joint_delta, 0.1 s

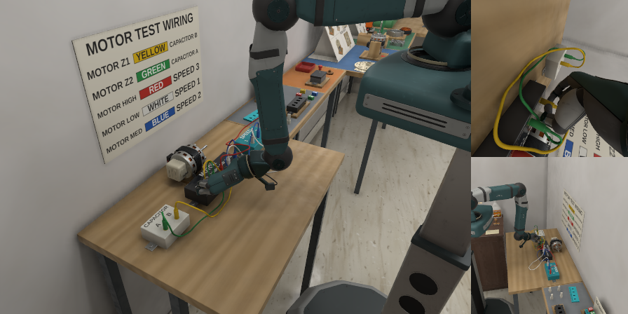R joints -41 84 106 -76 -73, 469 316 895, 87 -1 -49, -1 100 -3, 0, tips 17 36 105, 18 57 108, 6 45 63. Torso joints 891. Camera -113 794 1492, 57 -60 -56, -72 -69 0

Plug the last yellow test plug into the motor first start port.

R500498501503499501t500498500i500502500m500499501
